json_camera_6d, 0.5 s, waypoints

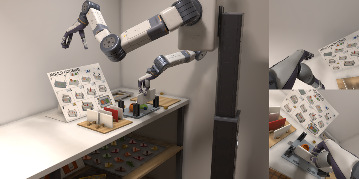R 57 25 2080, -1 96 29, -81 -17 56, 0, tips 16 41 124, 24 55 125, 7 55 125, -10 43 56, -22 42 51. L -308 -227 1857, 0 97 25, 91 10 -39, 96, tips 15 12 123, 21 -106 124, 4 -106 125, -13 -107 122, -28 -104 102. Base. Camera 666, 0 -97 -25
{"right": {"position": [0.057, 0.025, 2.080], "rotation": [-0.584, 0.228, -0.779, -0.812, -0.173, 0.558], "gripper": 0.000, "thumb": [0.016, 0.041, 0.124], "index": [0.024, 0.055, 0.125], "middle": [0.007, 0.055, 0.125], "ring": [-0.010, 0.043, 0.056], "little": [-0.022, 0.042, 0.051]}, "left": {"position": [-0.308, -0.227, 1.857], "rotation": [0.405, -0.225, 0.886, 0.914, 0.100, -0.392], "gripper": 0.096, "thumb": [0.015, 0.012, 0.123], "index": [0.021, -0.106, 0.124], "middle": [0.004, -0.106, 0.125], "ring": [-0.013, -0.107, 0.122], "little": [-0.028, -0.104, 0.102]}, "base": [0.000, 0.000, 0.000]}

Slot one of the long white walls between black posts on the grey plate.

{"right": {"position": [0.058, 0.061, 2.091], "rotation": [-0.584, 0.229, -0.779, -0.812, -0.173, 0.558], "gripper": 0.000, "thumb": [0.019, 0.063, 0.114], "index": [0.021, 0.044, 0.121], "middle": [0.005, 0.045, 0.119], "ring": [-0.010, 0.044, 0.055], "little": [-0.022, 0.042, 0.051]}, "left": {"position": [-0.307, -0.227, 1.857], "rotation": [0.405, -0.225, 0.886, 0.914, 0.100, -0.392], "gripper": 0.096, "thumb": [0.015, 0.012, 0.123], "index": [0.021, -0.106, 0.124], "middle": [0.004, -0.106, 0.125], "ring": [-0.013, -0.107, 0.122], "little": [-0.028, -0.104, 0.102]}, "base": [0.000, 0.000, 0.000]}
